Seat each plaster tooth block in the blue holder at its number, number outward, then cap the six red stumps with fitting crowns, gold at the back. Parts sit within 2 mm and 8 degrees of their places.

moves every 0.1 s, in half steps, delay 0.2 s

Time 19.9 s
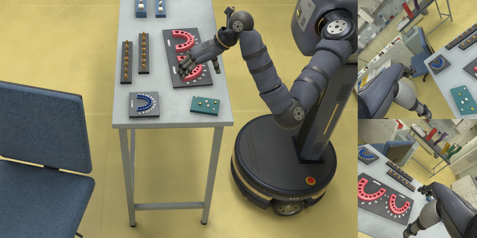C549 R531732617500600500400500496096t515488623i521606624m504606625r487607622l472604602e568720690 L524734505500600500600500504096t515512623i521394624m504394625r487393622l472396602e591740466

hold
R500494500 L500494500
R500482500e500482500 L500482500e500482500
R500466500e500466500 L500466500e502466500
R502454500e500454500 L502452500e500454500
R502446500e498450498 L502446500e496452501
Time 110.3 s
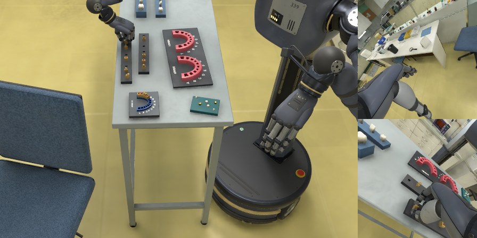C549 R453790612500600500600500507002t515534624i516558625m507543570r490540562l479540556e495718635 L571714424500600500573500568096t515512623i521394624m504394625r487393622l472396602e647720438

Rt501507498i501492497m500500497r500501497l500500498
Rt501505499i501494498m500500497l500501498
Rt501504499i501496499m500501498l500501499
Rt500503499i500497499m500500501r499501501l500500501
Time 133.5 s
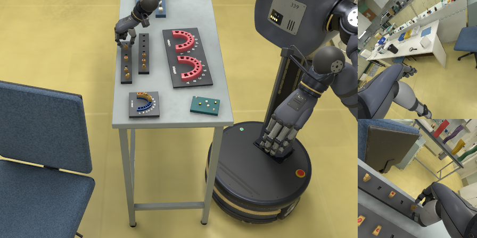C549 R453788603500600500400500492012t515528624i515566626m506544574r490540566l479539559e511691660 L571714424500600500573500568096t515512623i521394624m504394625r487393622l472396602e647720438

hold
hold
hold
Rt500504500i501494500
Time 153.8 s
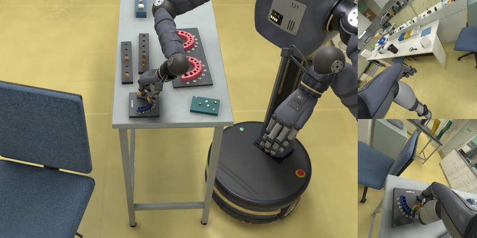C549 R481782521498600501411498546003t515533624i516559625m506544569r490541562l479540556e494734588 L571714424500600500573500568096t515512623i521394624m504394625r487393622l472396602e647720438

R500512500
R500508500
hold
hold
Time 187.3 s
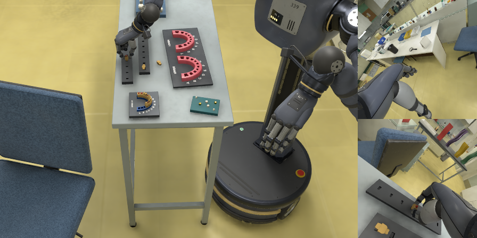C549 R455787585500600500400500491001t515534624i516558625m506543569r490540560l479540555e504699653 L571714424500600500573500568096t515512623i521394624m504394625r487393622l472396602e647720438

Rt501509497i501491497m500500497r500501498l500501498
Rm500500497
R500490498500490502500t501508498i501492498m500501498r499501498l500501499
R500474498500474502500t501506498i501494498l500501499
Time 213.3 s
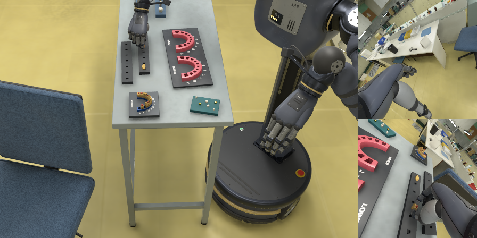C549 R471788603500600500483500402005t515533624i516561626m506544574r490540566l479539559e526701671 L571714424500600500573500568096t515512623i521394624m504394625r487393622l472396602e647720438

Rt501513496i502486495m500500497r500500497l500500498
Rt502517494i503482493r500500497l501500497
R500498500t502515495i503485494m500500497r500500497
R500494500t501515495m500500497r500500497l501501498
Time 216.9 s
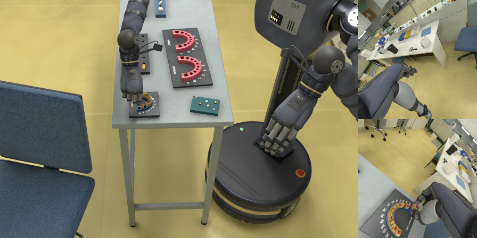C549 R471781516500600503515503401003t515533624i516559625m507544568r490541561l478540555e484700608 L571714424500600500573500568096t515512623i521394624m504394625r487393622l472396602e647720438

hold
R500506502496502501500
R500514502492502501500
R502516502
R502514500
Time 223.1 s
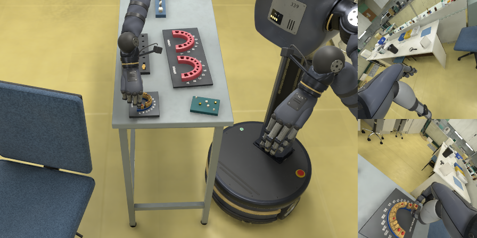C549 R471785516502600497513496401003t516534624i516559626m507544569r490541561l479540556e485704610 L571714425500600500573500568096t515512623i521394624m504394625r487393622l472396602e648720438

hold
hold
hold
R500502500
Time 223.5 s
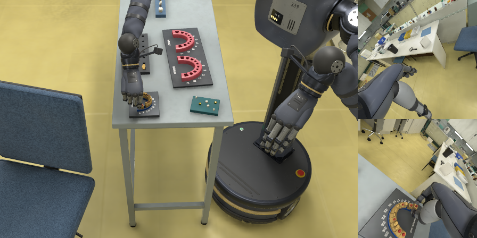C549 R472785516502600497513496401003t516534624i516559626m507544569r490541561l479540556e485705610 L571714424500600500573500568096t515512623i521394624m504394625r487393622l472396602e648720438

R500504500
R502504500e499496496
hold
R500500500
hold
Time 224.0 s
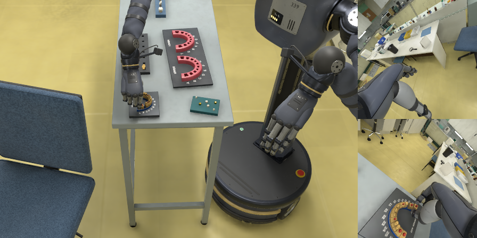C549 R472786516502600497513496401003t516534624i516559626m507544569r490541561l479540556e485705609 L571714424500600500573500568096t515512623i521394624m504394625r487393622l472396602e647720438

hold
R500502500
R500504500
hold
hold
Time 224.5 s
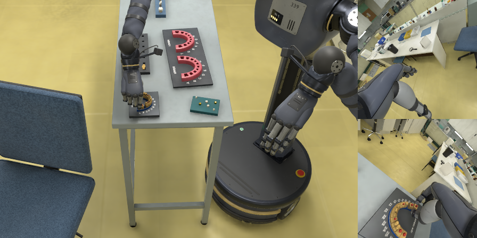C549 R472786516502600497513496401003t516534624i516559626m507544569r490541561l479540556e485705609 L571714424500600500573500568096t515512623i521394624m504394625r487393622l472396602e647720438

Rt499504499
hold
hold
R500502500
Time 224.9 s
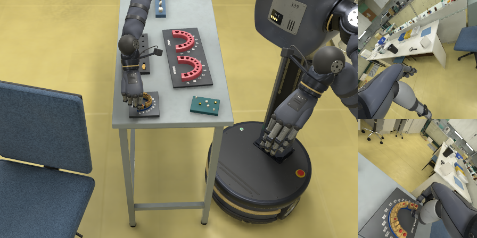C549 R472787516502600497513496401003t515534624i516559626m507544569r490541561l479540556e485705609 L571714424500600500573500568096t515512623i521394624m504394625r487393622l472396602e647720438

R500504500
R500506502
R500506502
hold
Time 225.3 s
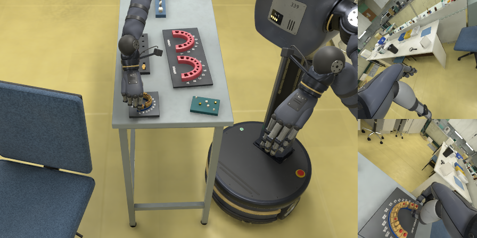C549 R472787516502600497513496401003t515534624i516559626m507544569r490541561l479540556e485705609 L571714424500600500573500568096t515512623i521394624m504394625r487393622l472396602e647720438

hold
hold
hold
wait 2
R500500502
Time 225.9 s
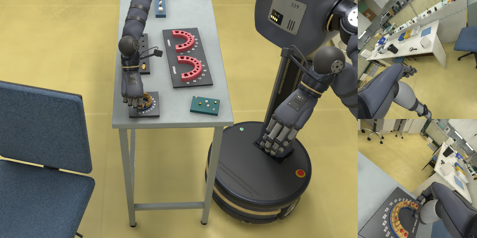C549 R472788516502600497513496401003t515534624i516560626m507544569r490541561l479540556e485706609 L571714424500600500573500568096t515512623i521394624m504394625r487393622l472396602e647720438

hold
Rt501503499
hold
Ri500496499
Rt500501500i500499500
Rt500499500i500501500
Rt499498500i500502500
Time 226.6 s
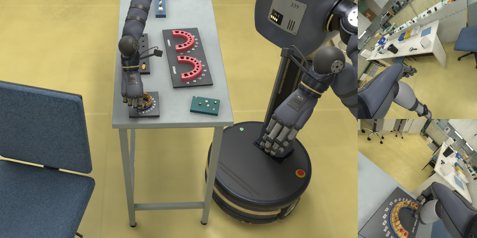C549 R472788516502600497513496401003t515534624i516560626m507544569r490541561l479540556e485706609 L571714424500600500573500568096t515512623i521394624m504394625r487393622l472396602e647720438

Rt500496500i500503500
Rt500495500i500504500
Ri499504499m500500502r500500502l500500502
Rm500499503
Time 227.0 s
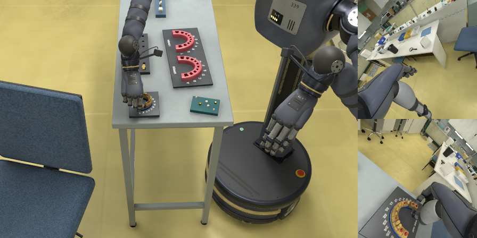C549 R472788516502600497513496401007t515531624i516563626m507544569r490541561l479540556e485706609 L571714424500600500573500568096t515512623i521394624m504394625r487393622l472396602e647720438

Rm500499503r500500502
Rm500500502r500500502l500500502
Ri500499500m500501502
Ri500499500
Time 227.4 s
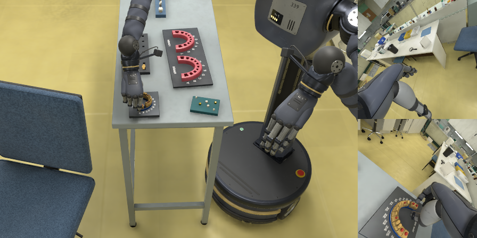C549 R472788516502600497513496401011t515529624i515566625m507543573r490541564l479540558e485706609 L571714424500600500573500568096t515512623i521394624m504394625r487393622l472396602e647720438

Rr500499501l500499501
hold
Rr500499501
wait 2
R500492500
R500484500
R500472500
R502462500
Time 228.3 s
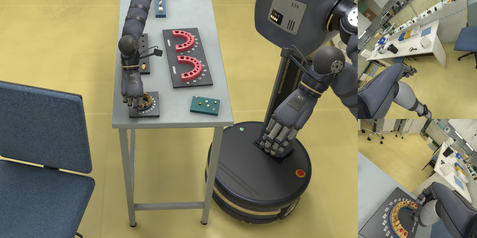C549 R472787516502600497513496401011t515528624i515565625m507544574r490540566l478539560e485705609 L571714424500600500573500568096t515512623i521394624m504394625r487393622l472396602e647720438

R500454500
R500454502
R500470500
hold
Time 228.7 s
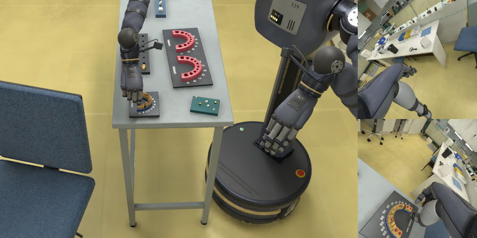C549 R472778516502600496513496401011t515528624i515565625m507544574r490540566l478539560e485702611 L571714424500600500573500568096t515512623i521394624m504394625r487393622l472396602e647720438

hold
R500500500
hold
Rt500495501i500506501
Rt500483502i499519502
Rt500471501i499528501
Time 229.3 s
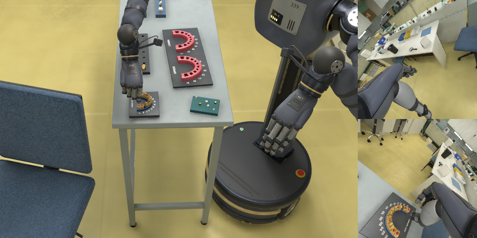C549 R472776516502600497513496401011t515528624i515565625m507544574r490540566l478539560e485700612 L571714424500600500573500568096t515512623i521394624m504394625r487393622l472396602e647720438

Rt500468498i500532497
Rt500475497i501522496
hold
hold
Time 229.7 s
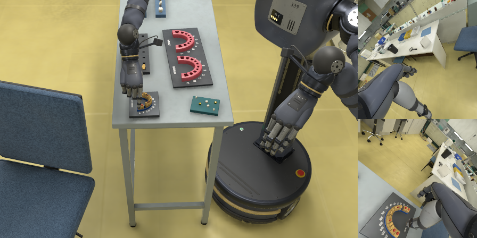C549 R472776516502600497513496401053t515502626i514594627m507544574r490540566l478539560e485700612 L571714424500600500573500568096t515512623i521394624m504394625r487393622l472396602e647720438

hold
hold
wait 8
R501492504497482508500t500512501i500486502e500496502
R503484509494462515500t500516501i500482498
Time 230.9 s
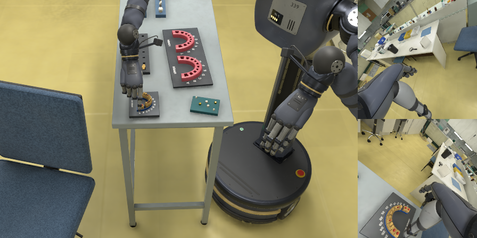C549 R472776516502600497513496401072t515488623i515605624m507544574r490540566l478539560e485700612 L571714424500600500573500568096t515512623i521394624m504394625r487393622l472396602e647720438

R503482519490456515500t500514498i500484495
R501484531486456510500t500510493i500487485
R500488542485456506500t501511485i501489485
R501492549486456502500t501510485i501490489
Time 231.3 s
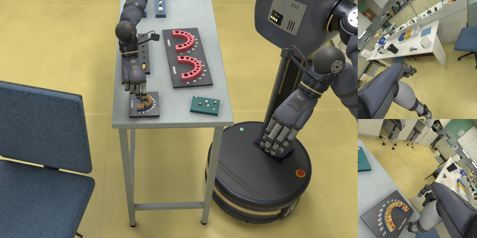C549 R472772519494599489542492410043t515506622i515583618m507544574r490540566l478539560e486702617 L571714424500600500573500568096t515512623i521394624m504394625r487393622l472396602e647720438

R502498555488456500500t501511489i501490496
R501500561490454500500t501512496i501495500
R500500569491456505500i500495500e508500526
R501500575491456509500t500503499i500496500e510496530
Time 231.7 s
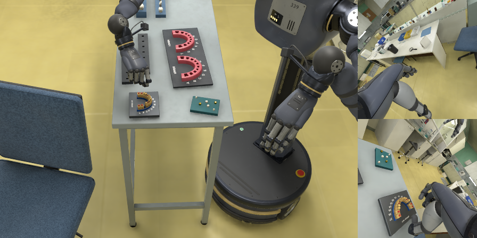C549 R472771529497598479567486427025t516518607i517572607m507544574r490540566l478539560e488705622 L571714424500600500573500568096t515512623i521394624m504394625r487393622l472396602e647720438

R504500582490456513500e516492543
R505502586487458516500e519490549
R505502586483460522500t501502500
R504502582476460523500t501503500
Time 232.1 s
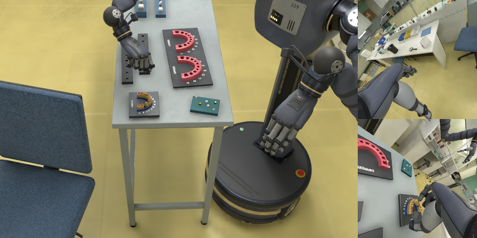C549 R473771545498595470588487453017t516524606i517567608m507544574r490540566l478539560e490705629 L571714424500600500573500568096t515512623i521394624m504394625r487393622l472396602e647720438

R502506577468460521500t500499500i500499500
R501510573460460520500t500503499i501495498m500500498r500500499l501500499
R501514569457462514500t500501500i500499500m499500500r500500501l501500500
R499518561460468508500t500505499i500497499m500500499r500500499l500500499
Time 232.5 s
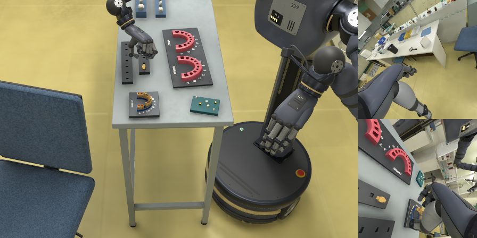C549 R473772562495586450598496483016t517525606i517566607m507544574r490540566l478539560e496703642 L571714424500600500573500568096t515512623i521394624m504394625r487393622l472396602e647720438

R499518544475482504500t500500501i499503501m500500501r500500501l500500501
R500518528492492501500
R503516521e507512505
R501518518500500500500e516530513
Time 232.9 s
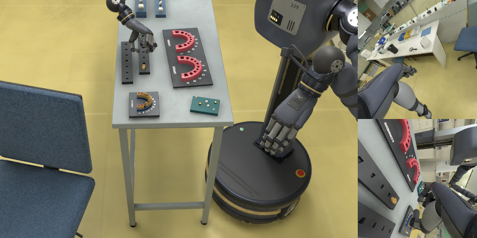C549 R473775573501572431600500502012t517528606i518565607m507544573r490540566l479539559e500703648 L571714425500600500573500568096t515512623i521394624m504394625r487393622l472396602e647720438

R501524520e516538513
R501528520e517540511
R500530516e515540506
R499528508e508534499
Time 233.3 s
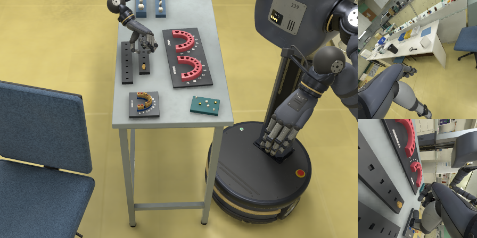C549 R474780578502572431600500503014t517527607i517567608m506544574r490540566l479539560e503710650 L571714424500600500573500568096t515512623i521394624m504394625r487393622l472396602e647720438

R500526502e507530497
R500522500e507528497
R502514500
hold
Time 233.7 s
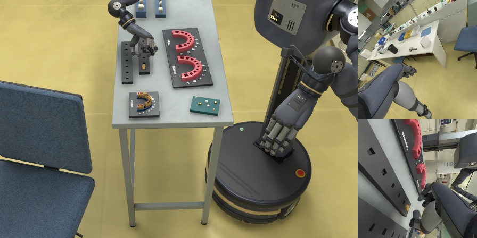C549 R473785579502572430600500502014t517527607i517567608m506544574r490540566l479539560e505715650 L571714424500600500573500568096t515512623i521394624m504394625r487393622l472396602e647720438

hold
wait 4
R500498498
hold
hold
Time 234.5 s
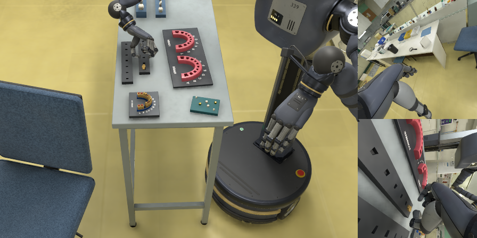C549 R474786579502572431600500502014t517527607i517567608m506544574r490540566l479539560e505718650 L571714424500600500573500568096t515512623i521394624m504394625r487393622l472396602e647720438

hold
R500508484
R501516470500498500500
R501522470
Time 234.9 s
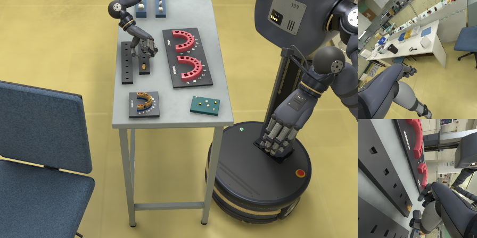C549 R474786578501572431600500502014t517527607i517567608m506544574r490540566l479539560e505717650 L571714424500600500573500568096t515512623i521394624m504394625r487393622l472396602e647720438

R499522480
R500518490
R500516498
R500512500
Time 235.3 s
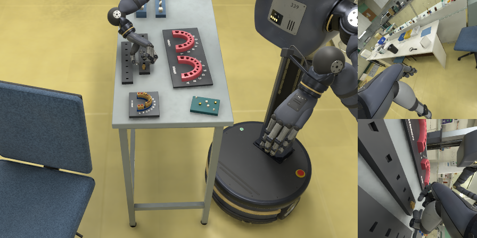C549 R474791573502572431600500503014t517527607i517567608m506544574r490540566l479539560e504723646 L571714424500600500573500568096t515512623i521394624m504394625r487393622l472396602e647720438

R500508500
R500504500
hold
hold
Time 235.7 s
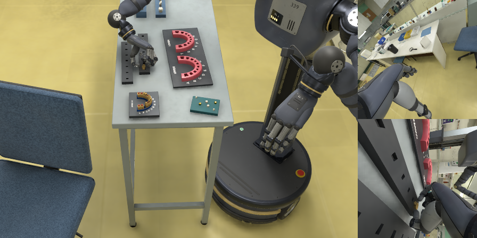C549 R474793572502572431600500503014t517527607i517567608m506544574r490540566l479539560e505725645 L571714424500600500573500568096t515512623i521394624m504394625r487393622l472396602e647720438

hold
Rt501505500i501495500
hold
Rt500504500
Rt500502500i500495500
Ri500495500
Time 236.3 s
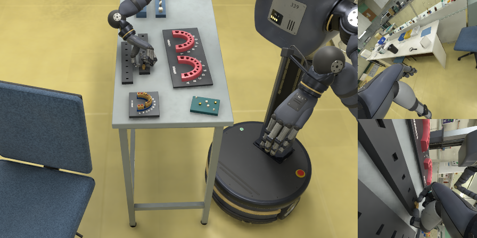C549 R474793573502572431600500503008t518531607i518563608m506544574r490540566l479539560e505725645 L571714424500600500573500568096t515512623i521394624m504394625r487393622l472396602e647720438

Rt500502500i500495500
Rt500503500i501495500
Rt500500499i500499499l500500499
Rt500501498i500499498m500500498r500500498l500500498
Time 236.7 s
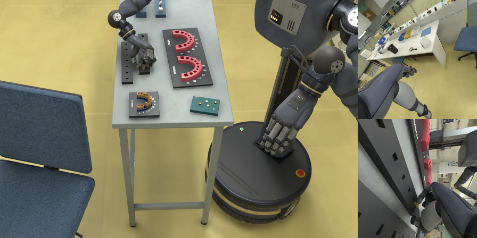C549 R474793573502572431600500503004t517532607i518558608m507544574r490540566l479539560e505725645 L571714424500600500573500568096t515512623i521394624m504394625r487393622l472396602e647720438

Rt501502498i501497498m500500497r500500497l501500497
Rt501503499m500500497r500500497
Rm500500497r500500497l500500498
Ri500497499m500500497l500501498
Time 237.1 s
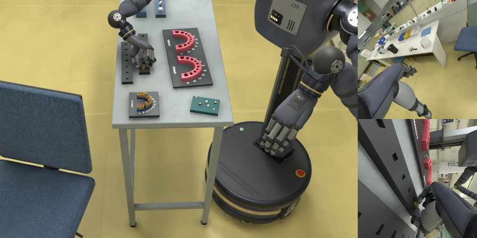C549 R474793573502572431600500503003t517533606i519558608m507544572r490540564l479539558e505725645 L571714424500600500573500568096t515512623i521394624m504394625r487393622l472396602e647720438

Rr500501498
hold
hold
hold
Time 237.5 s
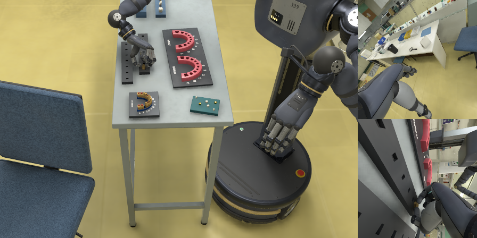C549 R474793573502572431600500503003t518533606i518558608m507544568r490541561l479540555e505725645 L571714424500600500573500568096t515512623i521394624m504394625r487393622l472396602e647720438

R500498500t500501499
R500496500m500500501
R500492500r500500501
R500484500i500498499l500500501
R500476498504500501500m500500501
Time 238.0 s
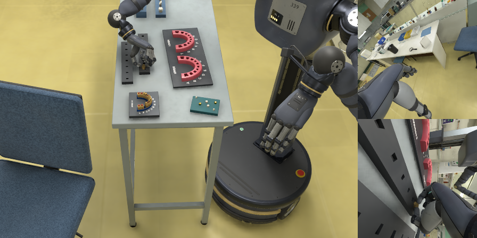C549 R474793573502572431600500503003t518533606i518558608m507544568r490541561l479540555e505725645 L571714424500600500573500568096t515512623i521394624m504394625r487393622l472396602e647720438

R501464496524500500500
R501454494546500501500m500500501
R499442492557500501500r500500501
R499436492555500500500m500500501
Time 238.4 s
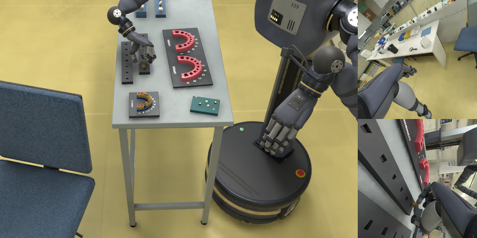C549 R474788573502577436600500503003t518533606i518558608m507544570r490541562l479540556e504722646 L571714425500600500573500568096t515512623i521394624m504394625r487393622l472396602e647720438

R499428494546500501500
R501420496540500502500
R502412498534500501500
R502410502530502501500e478474474
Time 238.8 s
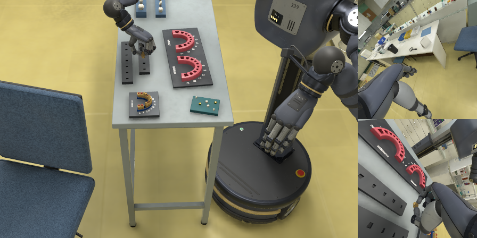C549 R473773572501596474600500503002t518533606i518558608m507544570r491541563l479540556e498719638 L571714424500600500573500568096t515512623i521394624m504394625r487393622l472396602e647720438

R502426510526500500500e482468483
R503456519524500500500e489470492
R503512517520500499500e493486493
R500560510520500499500e494506485
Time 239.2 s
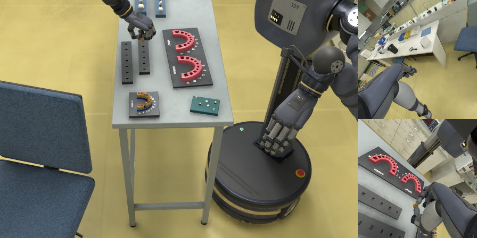C549 R474757574500600493600500503002t518533606i518558608m507544570r491541563l479540556e494714635 L571714424500600500573500568096t515512623i521394624m504394625r487393622l472396602e647720438

R499578504522500499500
R500576500524500502500e491520468
R501570496528500502500e488516460
R501562496532500501500e486512449
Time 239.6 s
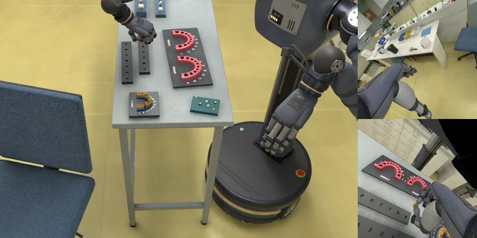C549 R474766577500600509600499503002t518533606i518558608m507544570r491541563l479540556e493715631 L571714425500600500573500568096t515512623i521394624m504394625r487393622l472396602e647720438

R503554494538500502500e483510439
R501550494544500503500e483504429
R499546492550500502500e483506410
R499540492554500502500e488508397
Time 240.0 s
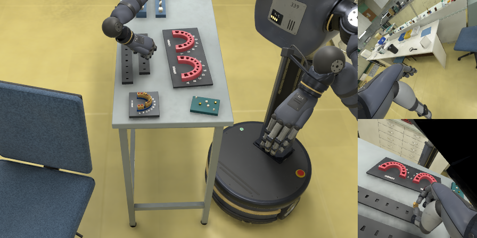C549 R474781577499593537600500503002t518533606i518558608m507544570r491541563l479540556e489718616 L571714425500600500573500568096t515512623i521394624m504394625r487393622l472396602e647720438

R501532492546500501500e498510411
R501526496532500501500e502510432
R500514500516500502500e500504462
R500504500
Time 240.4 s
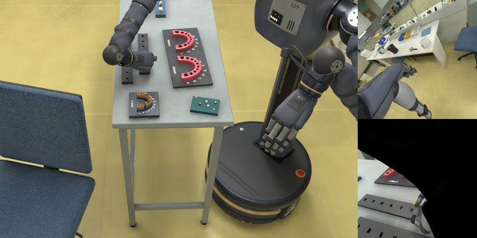C549 R474788577499576565600499502002t518533606i518558608m507544570r491541563l479540556e487719600 L571714424500600500573500568096t515512623i521394624m504394625r487393622l472396602e647720438

R500500500500500500500
R502500500
R502502500
R500506500
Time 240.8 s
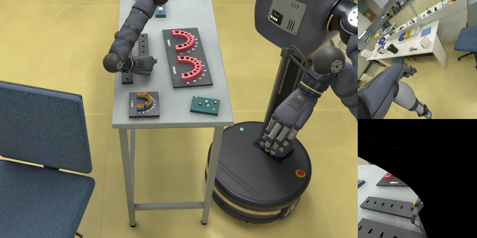C549 R474789577499571571600500502002t518533606i518558608m507544570r491541563l479540556e488720595 L571714425500600500573500568096t515512623i521394624m504394625r487393622l472396602e647720438

R500510500
R500512500e500496490
R500510500e498492488
R500506500e499494492
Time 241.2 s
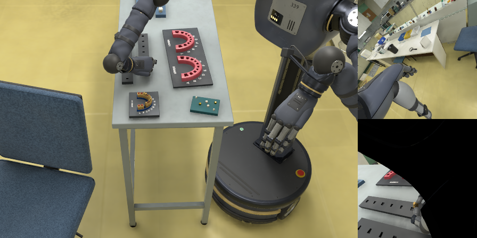C549 R474790577499571571600500502002t518533606i518558608m507544570r491541563l479540556e488721595 L571714424500600500573500568096t515512623i521394624m504394625r487393622l472396602e647720438

R500506500e501496496
hold
hold
hold
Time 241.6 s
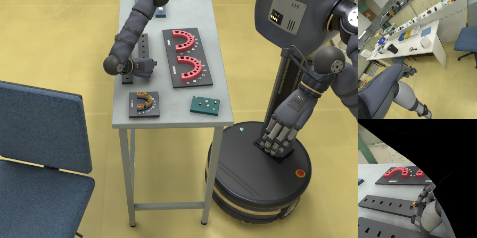C549 R474792577499571571600500502002t518533606i518558608m507544570r491541563l479540556e488719593 L571714424500600500573500568096t515512623i521394624m504394625r487393622l472396602e647720438

hold
Rt500500501
Rt500500501i500499500
Rt500499500i500501500
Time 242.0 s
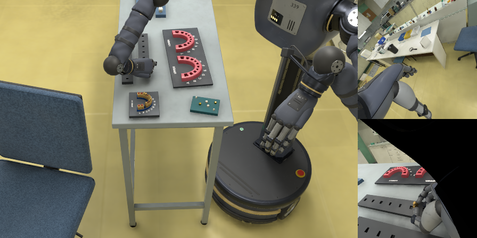C549 R474792577499571571600500502002t518533606i518558608m507544570r491541563l479540556e488719593 L571714424500600500573500568096t515512623i521394624m504394625r487393622l472396602e647720438

Rt500498499i500503500
Rt500496500i499504500
Rt500494501i499508500m500500501r500500501l500500501
Rt500496500i499507500m500500502r500500502l500500502
